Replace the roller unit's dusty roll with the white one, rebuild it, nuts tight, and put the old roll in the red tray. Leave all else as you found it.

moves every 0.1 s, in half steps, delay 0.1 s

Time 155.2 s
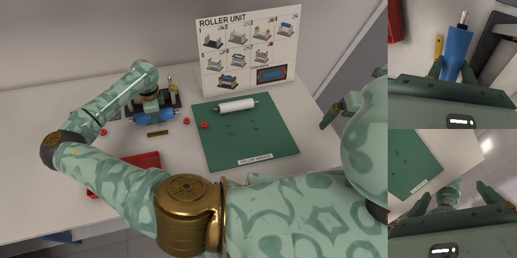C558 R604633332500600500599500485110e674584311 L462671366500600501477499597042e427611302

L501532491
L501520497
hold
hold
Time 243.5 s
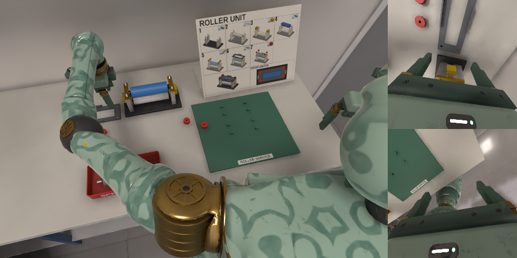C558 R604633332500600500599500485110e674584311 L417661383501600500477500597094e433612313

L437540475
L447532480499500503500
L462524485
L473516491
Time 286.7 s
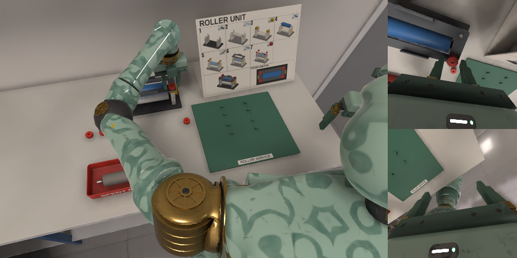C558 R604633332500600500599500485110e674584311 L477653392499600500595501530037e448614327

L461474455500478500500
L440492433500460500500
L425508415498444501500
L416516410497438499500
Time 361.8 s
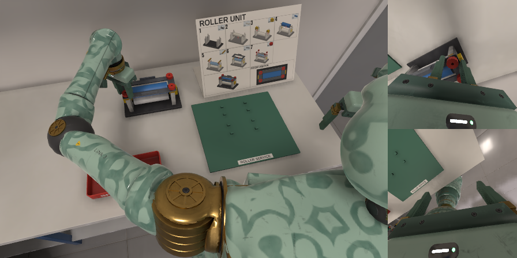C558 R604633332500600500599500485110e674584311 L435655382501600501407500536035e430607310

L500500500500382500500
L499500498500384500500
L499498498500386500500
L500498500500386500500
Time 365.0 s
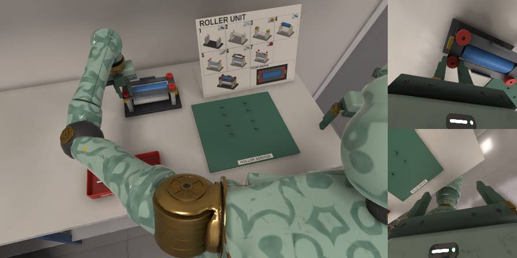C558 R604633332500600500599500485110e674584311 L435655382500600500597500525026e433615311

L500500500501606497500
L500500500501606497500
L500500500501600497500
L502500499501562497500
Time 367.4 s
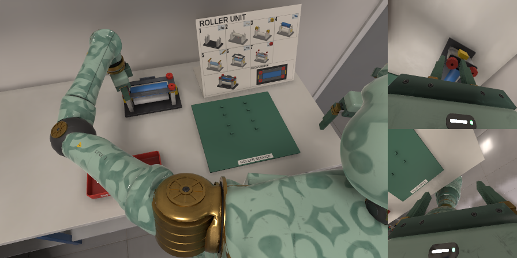C558 R604633332500600500599500485110e674584311 L435655382500600500443500582035e431609310

L499498498500386500500
L499500498499384498500
L500500500500382500500
L500498500500384500500
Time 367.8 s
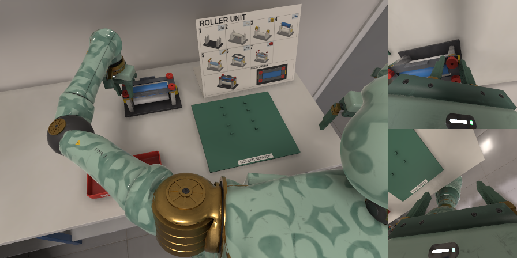C558 R604633332500600500599500485110e674584311 L435655382501600500400501509035e430607310

L500498500500384500500
L499500498500384500500
L499498498500384500500
L501498497500392500500
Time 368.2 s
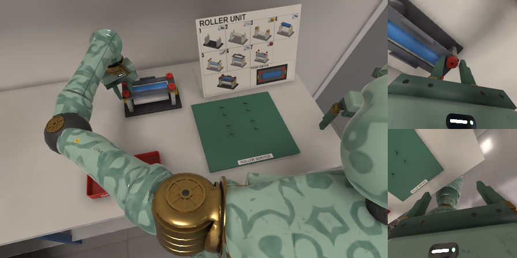C558 R604633332500600500599500485110e674584311 L435656382500600501430501429035e430605310

L502498499500430500500
hold
hold
hold
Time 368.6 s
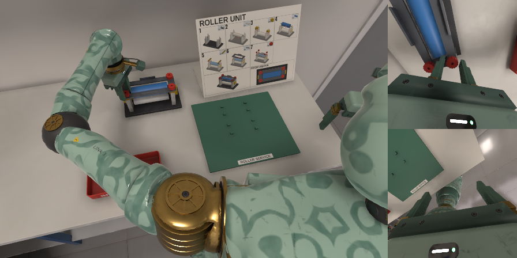C558 R604633332500600500599500485110e674584311 L435655382500600501475501403035e430604310

L499500498500546500465
L499500498500590500500
L500500500500608500500
L499500498500608500500
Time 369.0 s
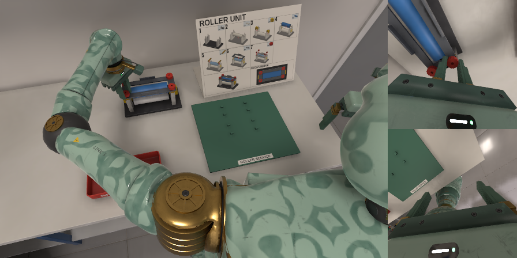C558 R604633332500600500599500485110e674584311 L435655382500600501445501417024e430604310

L499500498500608500500
L499500498500608500500
L499500498500608500500
L499500498500608500500
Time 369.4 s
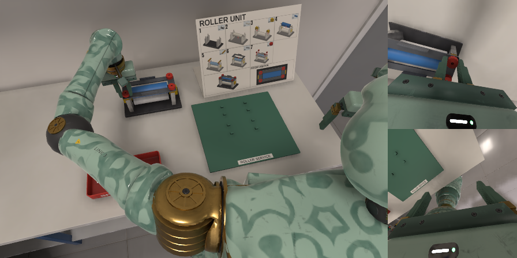C558 R604633332500600500599500485110e674584311 L435655383500600500401500483024e430606310

L499500498500606500500
L499500498502608499500
L497500499502608499500
L497500499500608500500
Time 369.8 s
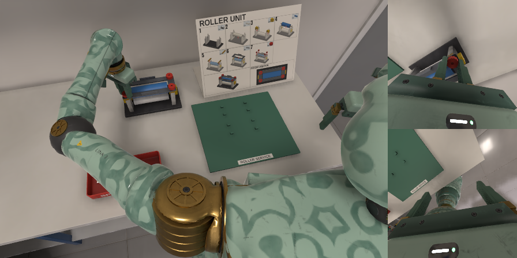C558 R604633332500600500599500485110e674584311 L436655382500600501420500560024e431609310

L497500499500606500500
L497500499500606500500
L497500499500608500500
L497500499500608500500
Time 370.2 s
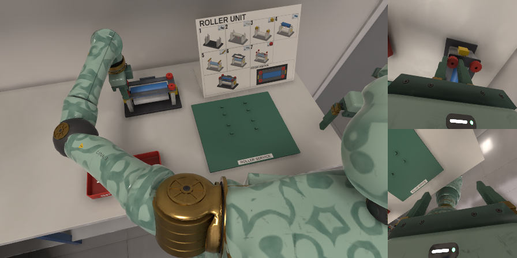C558 R604633332500600500599500485110e674584311 L436656382500600500488500599024e432611310

L497500499502608499500
L498500501502608499500
L498500501502606499500
L498500501502608499500
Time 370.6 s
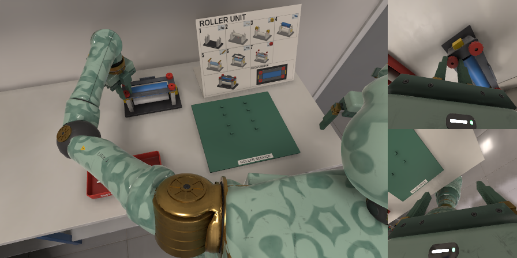C558 R604633332500600500599500485110e674584311 L436656382500600500564500576024e432613311

L498500501502608499500
L498500501502608499500
L499500503502606499500
L499500503502608499500
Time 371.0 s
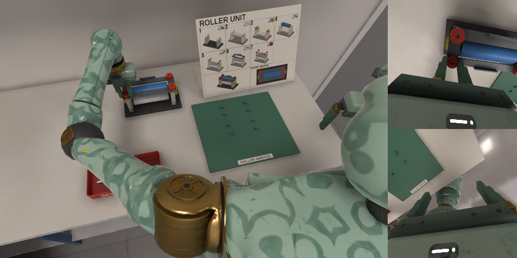C558 R604633332500600500599500485110e674584311 L435656382500600500600500506024e433616311

L501500502501606497500
L501500502501600497500
L501500502501562497500
L501500502501522497500
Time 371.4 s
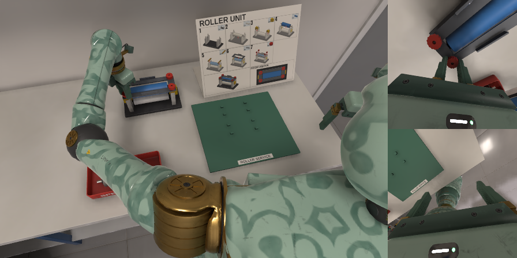C558 R604633332500600500599500485110e674584311 L435656382500600500574500433024e435618312

hold
hold
L500500500500500500500
hold
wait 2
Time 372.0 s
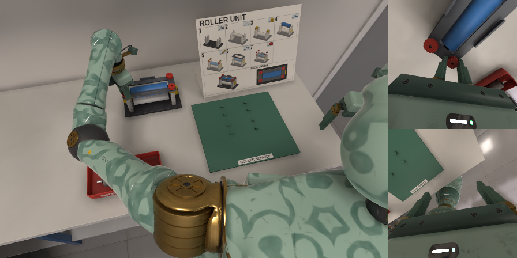C558 R604633332500600500599500485110e674584311 L435656382500600500567500426024e435619312

L500500500502450499511
L503500501500402500500
L502500499499382498500
L502498499500384500500
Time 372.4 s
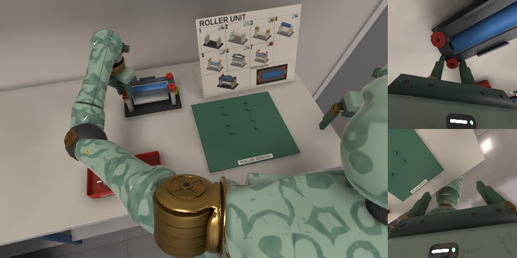C558 R604633332500600500599500485110e674584311 L435656382500600500593500464035e434617312

L499498498500384500500
L499498498500382500500
L500498500500384500500
L500498500500384500500
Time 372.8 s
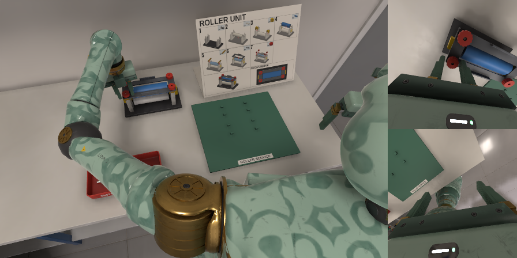C558 R604633332500600500599500485110e674584311 L435656382501600501587499549035e433614311

L499498498498384501500
L499498498498382501500
L500500500500384500500
L500500500500384500500
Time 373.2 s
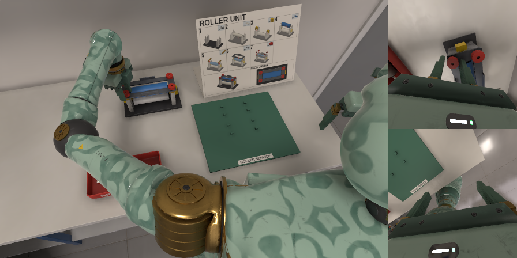C558 R604633332500600500599500485110e674584311 L435656382500600500517500598035e432611310

L499498498500384500500
L499498498500384500500
L502498499500384500500
L502500499497382499500
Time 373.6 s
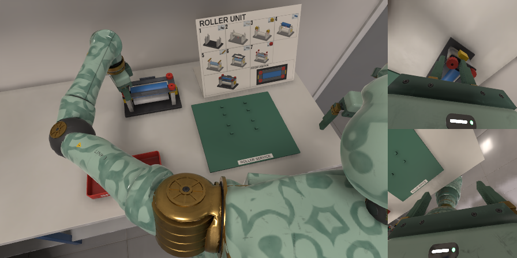C558 R604633332500600500599500485110e674584311 L435656382500600501436499577035e431609310

L500498500497382499500
L499498498500384500500
L499498498500384500500
L499500498500382500500
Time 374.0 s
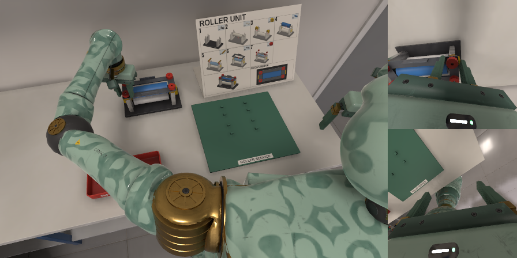C558 R604633332500600500599500485110e674584311 L435656382500600501400500499035e430607310

L500500500500384500500
L500500500500384500500
L500498500500384500500
L499498498500392500500
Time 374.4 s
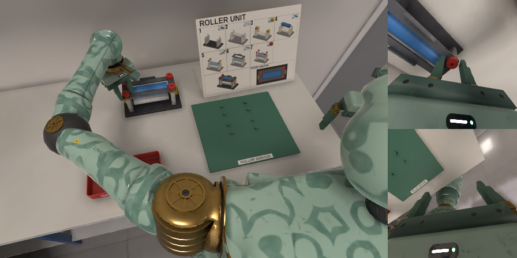C558 R604633332500600500599500485110e674584311 L435656382500600501446501416035e430604310

L501498497499432498500
L502498499499476498500
hold
hold
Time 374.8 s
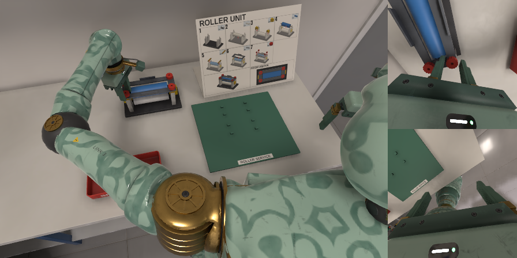C558 R604633332500600500599500485110e674584311 L435656382501600500474501403035e430604310

L499500498500546500465
L499500498500590500500
L500500500500606500500
L499500498503608501500
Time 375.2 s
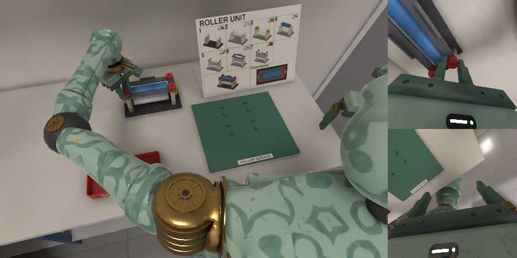C558 R604633332500600500599500485110e674584311 L435656382501600500436501423026e430605310

L499500498502608499500
L499500498500608500500
L499500498500608500500
L499500498500608500500
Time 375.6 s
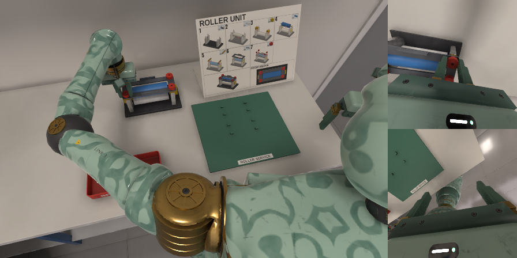C558 R604633332500600500599500485110e674584311 L435656382501600500400501494026e430607310

L499500498502608499500
L499500498502606499500
L499500498500608500500
L499500498500608500500
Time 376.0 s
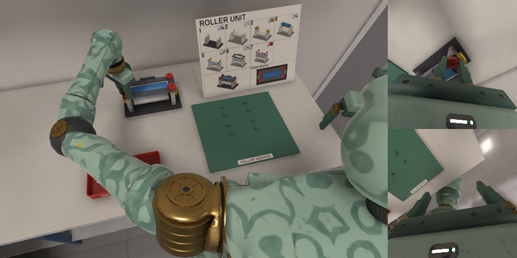C558 R604633332500600500599500485110e674584311 L435656382500600500426500568026e431609310

L499500498502608499500
L499500498502606499500
L499500498500606500500
L499500498501608502500
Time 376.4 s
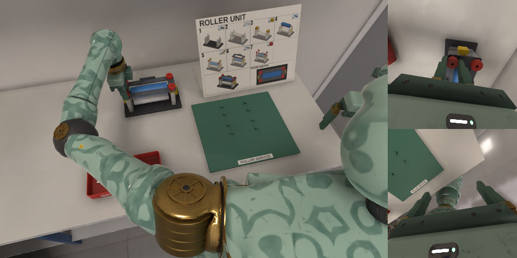C558 R604633332500600500599500485110e674584311 L435656382501600500499500600025e431611310

L499500498503606501500
L499500498502608499500
L499500498502610499500
L499500498500602500500
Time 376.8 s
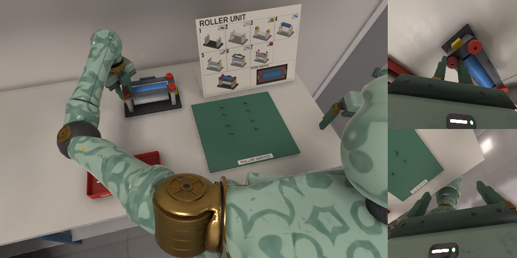C558 R604633332500600500599500485110e674584311 L435656382501600501578499562024e432614310

L499500498500578500500
L499500498500550500500
L499498498500484500500
hold
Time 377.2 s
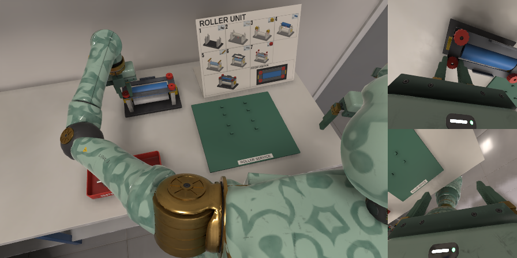C558 R604633332500600500599500485110e674584311 L435656382500600500595499530024e433615311

hold
hold
hold
L499498498500518500500
L499498498500536500500
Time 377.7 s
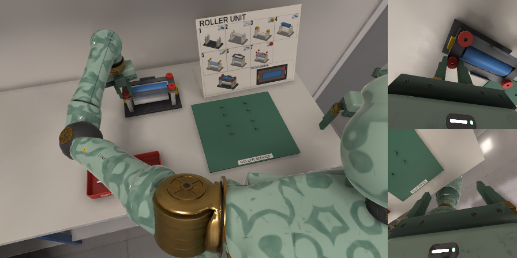C558 R604633332500600500599500485110e674584311 L435656382500600500591499541024e433615311

L499498498500530500500
L499498498500514500500
hold
hold
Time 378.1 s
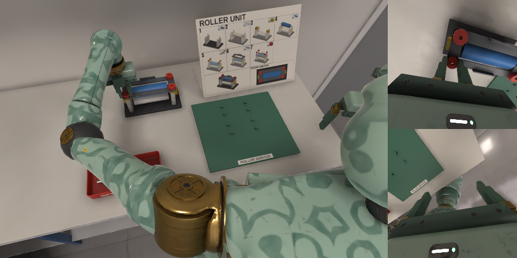C558 R604633332500600500599500485110e674584311 L435656382500600500597499526024e433615311

L499498498500502500513
hold
hold
hold
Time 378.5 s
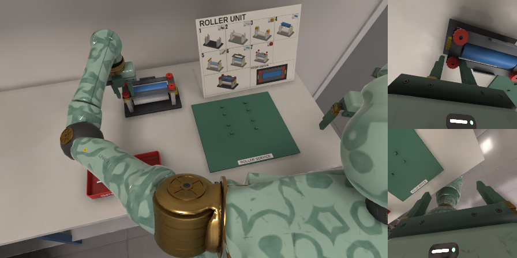C558 R604633332500600500599500485110e674584311 L435656382500600500597500525037e433615311

L502498499
L502484499
L501466497
L499448487
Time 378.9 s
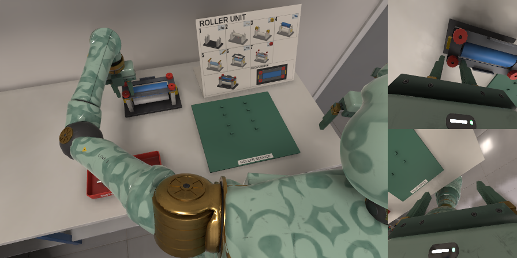C558 R604633332500600500599500485110e674584311 L435653382500600500597499524037e433615311

L499434475
L497428465
L497428458
L496436461498500501500
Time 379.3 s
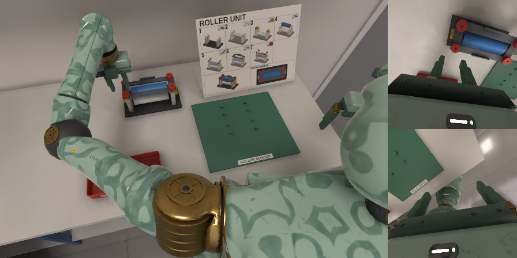C558 R604633332500600500599500485110e674584311 L435640376500600501597500524037e429608308

L497448469
L498462477
L500474483
L500486489
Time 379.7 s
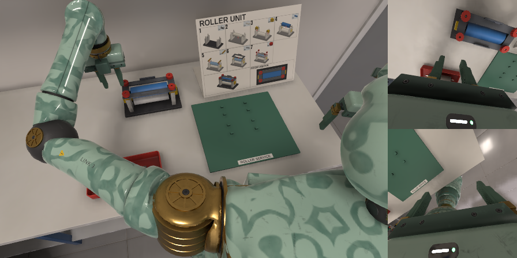C558 R604633332500600500599500485110e674584311 L434630370499600501597500524037e426601304

hold
hold
hold
hold
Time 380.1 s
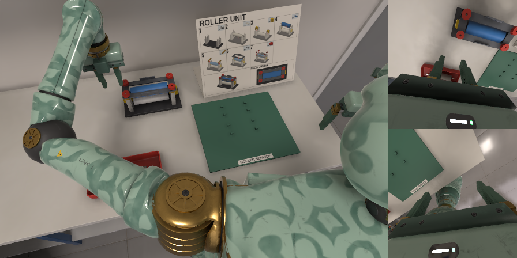C558 R604633332500600500599500485110e674584311 L434629370500600500597500524037e425600303

hold
hold
hold
hold
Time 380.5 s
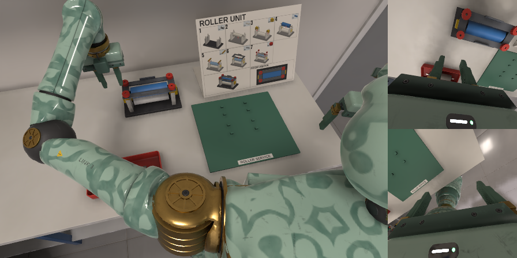C558 R604633332500600500599500485110e674584311 L434629370500600500597500524037e425600303

hold
hold
hold
hold
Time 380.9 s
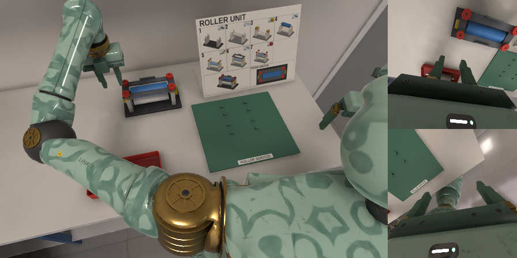C558 R604633332500600500599500485110e674584311 L434629370500600500597500524037e425600303

done
